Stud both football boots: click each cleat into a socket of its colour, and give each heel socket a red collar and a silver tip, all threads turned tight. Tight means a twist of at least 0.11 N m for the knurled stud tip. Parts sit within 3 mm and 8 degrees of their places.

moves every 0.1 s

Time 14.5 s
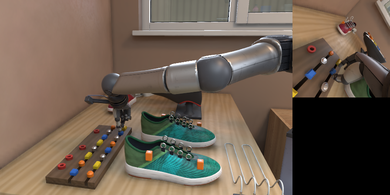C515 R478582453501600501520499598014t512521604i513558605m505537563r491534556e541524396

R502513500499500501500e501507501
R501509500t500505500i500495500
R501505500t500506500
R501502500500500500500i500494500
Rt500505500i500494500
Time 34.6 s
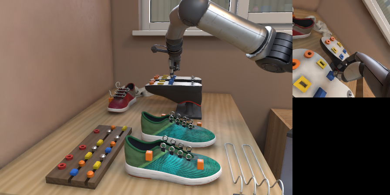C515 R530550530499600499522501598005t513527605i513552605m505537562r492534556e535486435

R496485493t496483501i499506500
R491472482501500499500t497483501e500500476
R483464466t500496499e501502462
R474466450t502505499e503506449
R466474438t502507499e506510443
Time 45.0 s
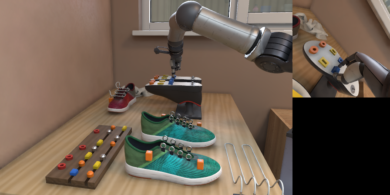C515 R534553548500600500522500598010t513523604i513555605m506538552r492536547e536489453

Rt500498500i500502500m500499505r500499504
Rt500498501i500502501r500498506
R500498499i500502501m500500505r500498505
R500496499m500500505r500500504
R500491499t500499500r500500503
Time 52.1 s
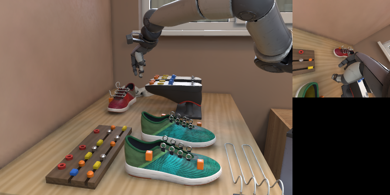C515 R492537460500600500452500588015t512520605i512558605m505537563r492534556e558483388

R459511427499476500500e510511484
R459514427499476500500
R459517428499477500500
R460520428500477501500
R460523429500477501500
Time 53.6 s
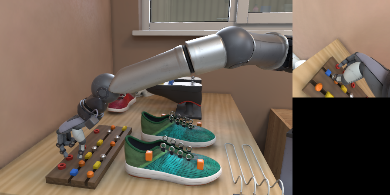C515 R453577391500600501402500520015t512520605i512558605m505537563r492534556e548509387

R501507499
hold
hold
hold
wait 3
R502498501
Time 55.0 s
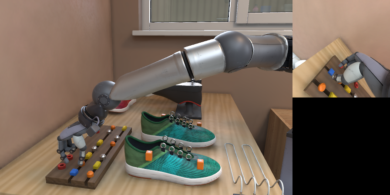C515 R454581391500600500402500520015t512520605i512558605m505537563r492534556e547512387

R501516500e497511502
R502513500e498510501
R502509500t500506500i500497501e499506501
Ri500496501e499504500
R501502500t500506500i500495500
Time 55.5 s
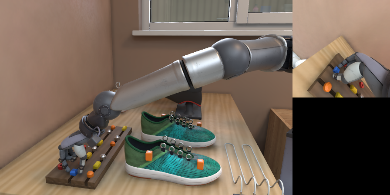C515 R454586390500600500402500520012t512523605i512557606m505537562r492534556e547515387

Rt500506500i501492500
Rt500505500i501493500
Rt500501499i501492499
Rt501506498i501494498r500500499
Rt501511496i501491496m500500498r500500498
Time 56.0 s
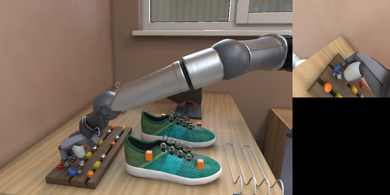C515 R454587390500600500402500520005t512526605i513551606m505537562r492534556e547515387

Rt502515495i502488495m500500497r500500497
R502496500t501514496
R502491501m500500497r500500498
R502483501t501512497r500500498
R503476503500501500500t501512496m500500497r500500498
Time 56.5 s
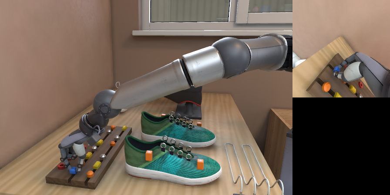C515 R454585391500600500402500520004t512528605i513551606m505537558r492534552e547514387

R505469506500503500500
R507462511500506500500m500500497r500500498
R511455520500510500500e512475492
R517449531500513500500e516471491
R523447542500516500500m500500498r500501498
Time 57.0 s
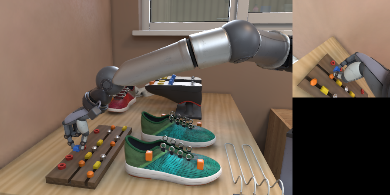C515 R456570397500600500404500529004t512528604i513551606m505537555r492534550e551504384

R529447552500518500500
R533452560500519500500
R536458565500519500500
R537464568500519500500m500501499r500501499e511473504
R538468570500519499500e507478506
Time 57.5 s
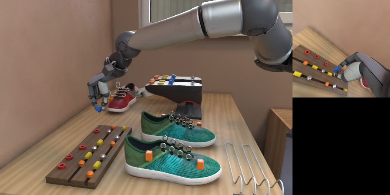C515 R467552418499600500414500551004t512528604i513551606m506537553r492535548e557490384

R539472571500519499500
R539476572501520500500
R539479573501520500500
R539481573501520500500e493485518
R540484574500519499500e489486522
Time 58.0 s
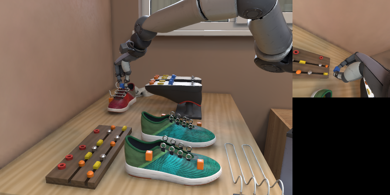C515 R483541451500600500433500574004t512528604i513551606m506538553r492536547e557482389

R540486574500519500500e486488525
R540488574500519500500e484488529
R540490574501519500500e482490532
R541491575501519500500e480492537
R540493575501519500500
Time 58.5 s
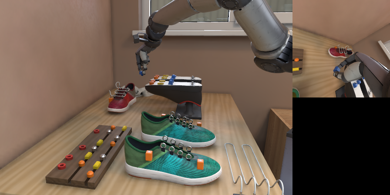C515 R498536482500600500455500589004t512528604i513551606m506538553r492536547e551476401

R540495575500519500500
R540497574500519500500
R541498574500519499500
R541500574501520500500e481507555
R540502575501520500500e482512558
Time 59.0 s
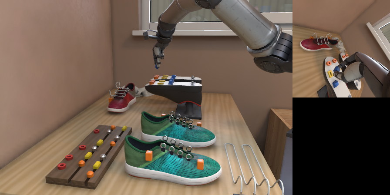C515 R514535513500600499481501598004t512528604i513551606m506538553r492536547e543475422

R540504575501519500500e484516561
R540506574501519500500
R540509573501519500500
R537512569501518500500
R533515561501515500500
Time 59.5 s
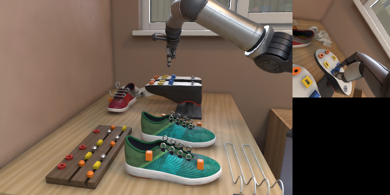C515 R529538545500600500508500600004t512528604i513551606m506538553r492536547e537482448

R527518549501511500500
R520521536501507500500
R513519523
R507513511500502500500
hold
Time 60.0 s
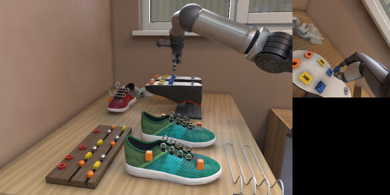C515 R537546560500600500519500598004t512528604i513551606m506538553r492536547e539490463

hold
hold
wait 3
R499499498t502512497
hold
hold
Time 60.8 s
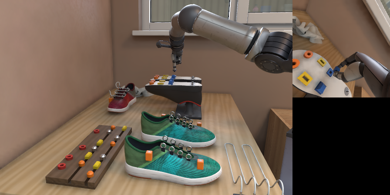C515 R536547560500600500519500598005t513527605i513551606m506538553r492536547e539490463

hold
hold
R500504498
R500509498
R500512498
R501512498
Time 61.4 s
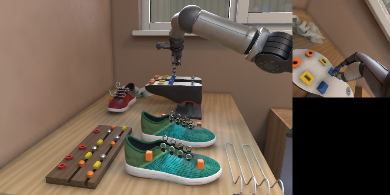C515 R536549560500600500519500598005t513527605i513551606m506538553r492536547e539491463

R501510498
R501509499
R500505499
hold
hold
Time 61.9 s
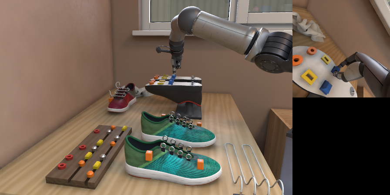C515 R536553560500600500520500598005t513527605i513551606m506538553r492536547e538492464

hold
Rt501506498i501494498
Rt500501500i500499500
Rt500498500i500501500
Rt500497500i500503500
Rt500496500i500504500
Rt500494500i500506500m500500502r500499502
Rt500496500i500504500m500497504r500499504
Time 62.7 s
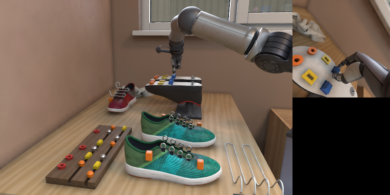C515 R536553560500600500519500598014t513521605i513557606m506538554r492535548e538492464

Rm500498506r500498505
Rm500499506r500499505
Rm500501505r500499504
R501498499r500500503
R501497499
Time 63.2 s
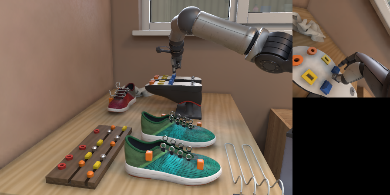C515 R536552560500600500519500598015t513520605i513558606m506536561r492534555e538492464

R501493499m500500501
R500489499
R501487502t500504499i500497499
R502490508t501508498i501492498m500500499r500500499
R503496511t500502500i500498500m500500501r500500501
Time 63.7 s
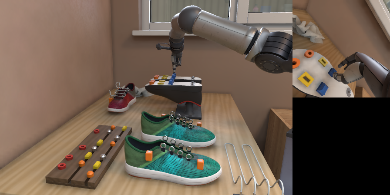C515 R536549561500600500519500598007t513525604i513554605m506536561r492534555e539491464

R502503508t500504499i500497499m499500500r500500499
R501508504t500507498i500493498m500500498r500500498
R501511500t500499500i500501500m500501500r500500501
R501514500t500501500i500499500r500500501
R501518501500500500500t500504499i500496499m500500498r500501498
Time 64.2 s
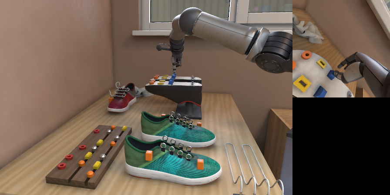C515 R537550563500600500519500598002t513530602i513552604m505537562r492534555e539492466

R501520501t500505499i501492498r500500497
R501519502
R501519503m500500497r500500498
Rt500503501i500498500r500500498
Ri500499500m500500497r500500498
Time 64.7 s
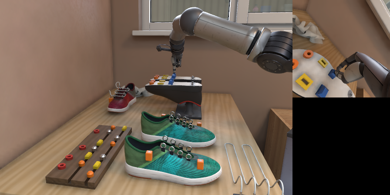C515 R536551562499600501519499598000t513533601i514544602m506537557r492534551e539493467

Rm500500497r500500498
R502518504t500504500i500498499r500500498
R502512504t500494503i499509503m500500504r500499505
R502505504t500492504r500499505
R501497503t500491504i499507502m500500505r500500505
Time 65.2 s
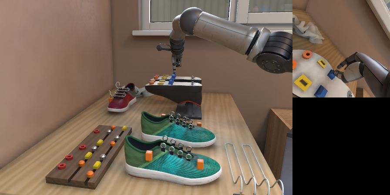C515 R537550562499600501519500598000t514531603i513550605m506536558r492533553e540493467

R500489500t499486503i499506500m500501503
R494477488500497500500t499486502m500500502
R487465474501493500500m500500502e495481473
R476461455501485500500t500500499
R467467442501479500500t500505499
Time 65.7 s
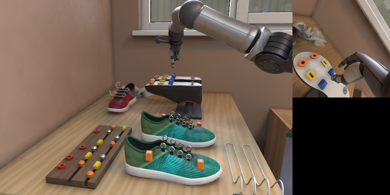C515 R532540555500600500510500600016t512518605i513556605m506537562r492533555e539487459

R460478432500473500500
R457486428500471500500
R457492426500469499500
R456497425499469499500e518471452
R456502426499469499500e520475458
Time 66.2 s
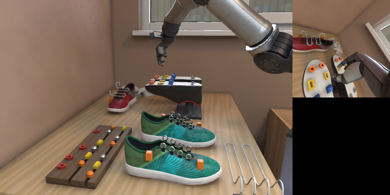C515 R515536525500600500468500595012t512522605i513556605m506537562r492533555e544471436

R456507426499470500500e521479465
R457511427500470500500e522480473
R457515427500470500500e521482482
R458520428500469500500e518484492
R459526429499469500500e515487504
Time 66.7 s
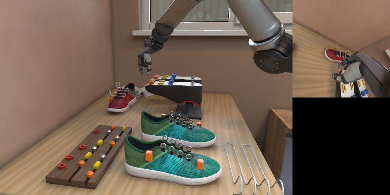C515 R497542495500600501431500573012t512522605i513556605m506537562r492533555e552463425

R460533432499469501500e510489519
R462540436499470500500e505493536
R466549442499470500500e500500560
R470556449499470500500e494512579
R476558459499473501500e491526586
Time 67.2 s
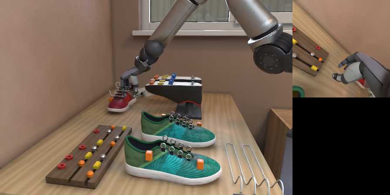C515 R483561470501600500407501537012t512522605i513556605m506537562r492534555e554462441

R483557470499478501500e489537580
R490551481500485501500e488540562
R495542489500491501500e488536542
R498527495e492524523
R500514498e496513511
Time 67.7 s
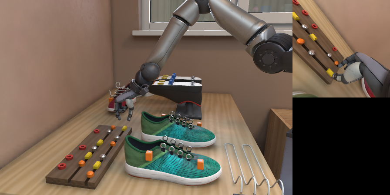C515 R480578464500600500402500520012t512522605i513556605m506537562r492534555e548475464

Re499505504
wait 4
R501499500
R501500500
hold
R501500500
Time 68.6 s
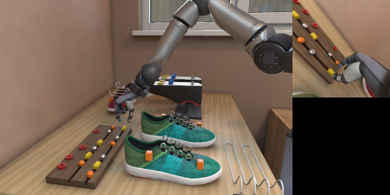C515 R480579464500600500402500520012t512522605i513556605m506537562r492534555e548476465

R501499500
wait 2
R500505499
R500512499500499500500e494509503
R500517499e492513504
R500517500e492513504
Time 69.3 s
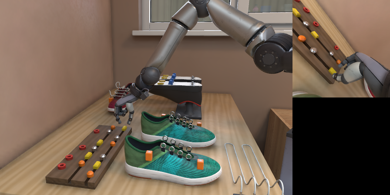C515 R480582464500600500402500519012t512522605i513556605m506537562r492534555e547479466

R500513500e494511503
R501509500t500505500i500497501e496507501
R501505499i500496501
Rt500506500i500495500
R500501499t500506500i501492500
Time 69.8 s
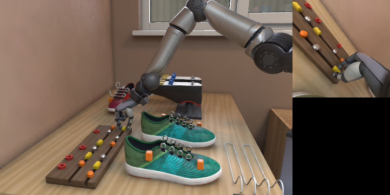C515 R480586464500600500402500519007t513526605i513554606m506537562r492534555e545481466

Rt500505500i501493500
Rt500502499i500497499
Rt501507497i501494497m500500499r500500499
Rt501511496i502490496m500500497r500500498
Rt501512496i502487495r500500497
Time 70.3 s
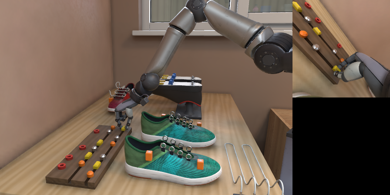C515 R479587464500600500402500519002t513529604i513550606m506537561r492534554e545482466

R502497499m500500497
R502491499500501500500m500500497r500500498
R501483500500502500500i502488496r500500498
R501476500500504500500
R502471501500507500500m500500497r500500498
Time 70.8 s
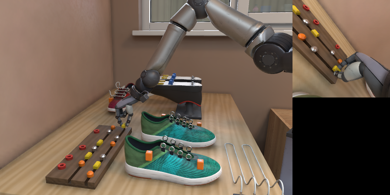C515 R480583464500600500402500521002t513529604i513550606m506537557r492534551e546478464

R503466502500511500500
R505460505500517500500r500500498
R507453508500522500500m500500498r500501498
R510448513501527500500
R513445516501530500500
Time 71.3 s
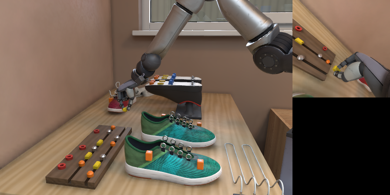C515 R482566467500600500410500544002t513529604i513550606m506537554r492534548e549466442

R516444520500531500500
R520446524500532500500m500501499r500501499
R524450530500532500500
R528455535500533500500
R531461540500533500500
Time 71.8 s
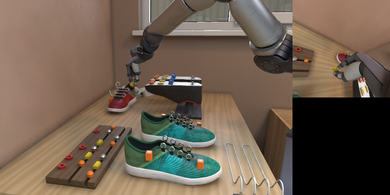C515 R490545478500600500438500579002t513529604i513550606m506538552r492535547e550473408

R534468544501533500500
R536476547501533500500e483521502
R538483549501533500500e479522511
R539491549500533500500e477522519
R539499550500532500500e476522525
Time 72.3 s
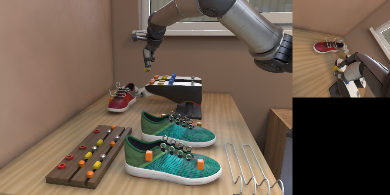C515 R503536498500600500481500598002t513529604i513550606m506538552r492535547e543481409

R536508547500530500500
R533516542501527500500
R526523533501521500500
R519527523501514500500
R512524514
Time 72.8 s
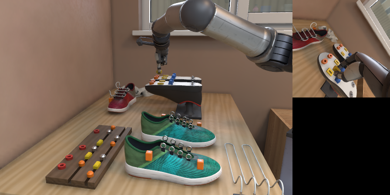C515 R515541514500600500515500599002t513529604i513550606m506538552r492535547e535490419

R506516506500503500500
hold
hold
hold
hold
R501504499500501500500
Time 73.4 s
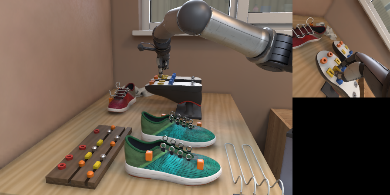C515 R517547516500600500519500598002t513529604i513550606m506538552r492535547e534491421

R501509498500502500500
R501512498
R500512498
R500510499
R501508499
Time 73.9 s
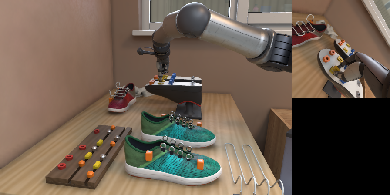C515 R516551516500600500521500598002t513529604i513550606m506538552r492535547e533493421

R501505499
hold
hold
hold
hold
hold
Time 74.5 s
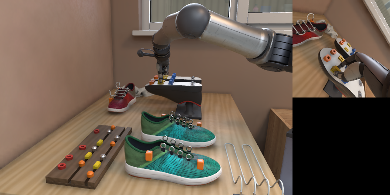C515 R517553516500600500521500598002t512529604i513550606m506538552r492535547e533494421

Rt502511497r499501500
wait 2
Rt501506498i501494498
Rt499500500i500499500r501499500
R500499499t500498500i500501500
Rt500497500i500503500
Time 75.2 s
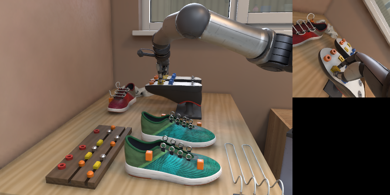C515 R516552516500600500521500598004t512528605i513551606m506538552r492536547e533494421

Rt500496500i499504500
Rt500495500i499506500m500500502r500500502
R501499499i500504500m500498504r500499504
Rm499500504r500499505
Rm499499505r500499505
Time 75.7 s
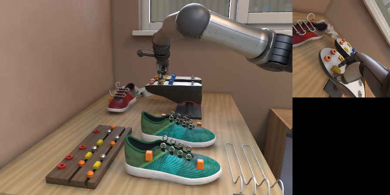C515 R516553516500600500521500598012t512522605i513557606m506537556r492534551e533494421

Rm500500504r500499504
Rm500501503
R501497499m500500502r500500502
R501494499m500500502
R501488499
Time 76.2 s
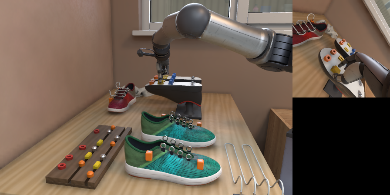C515 R516552516500600500521500598012t512522605i513557606m505537561r492534555e533493421

R501487503t500503499i500496499m500500502
R502489509t501507499i501491498m500499500r500500499
R503496512t500501500i500497500m500500501r499500500
R503503509t500504499i500496499m500500499r500500499
R502508505t500500501i500501501m500500501r500500501
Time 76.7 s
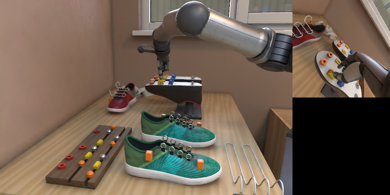C515 R517549519500600500521500598006t513526604i513552605m505537562r491534555e533492424

R501511501t500502499i500497499r501500500
R501514500t501506498i501494498m500500498r500500498
R501519501t500498501i500501500m499500500r499500500e496511503
R501520502t499497502i499504501m500500501r500500501
R501520503t499495503
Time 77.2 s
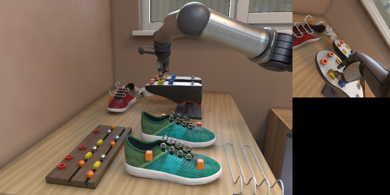C515 R517550518499600501521500598002t513529603i513551605m505536562r491534555e532493425

hold
Rt498494503
R500520503
Rt498493502
R500519503t497493502
